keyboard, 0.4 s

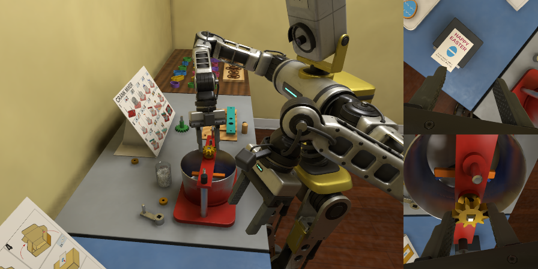R 23 511 768, 7 93 -35, 98 0 19, 44. L 79 403 383, -37 93 -7, -37 -7 93, 64. Base. Camera 705, 0 52 86, 100 0 0

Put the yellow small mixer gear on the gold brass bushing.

R> f14 w1 x10
